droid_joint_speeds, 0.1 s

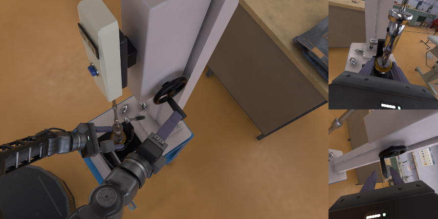R joints 24 11 27 100 50 8 -162, 709 -194 1192, 89 31 -33, 34 0 94, 46. L joints -66 71 -47 114 -4 -35 37, 616 -69 833, 80 -29 -53, -34 -94 0, 56. Torso joints 529. Camera 501 -311 1874, 29 21 -93, 81 -58 12

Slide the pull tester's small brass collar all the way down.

[-0.01, 0.00, -0.01, 0.00, -0.01, 0.00, 0.01, 0.59, 0.00, 0.00, 0.00, 0.00, 0.00, 0.00, 0.00, 0.61, -0.001]
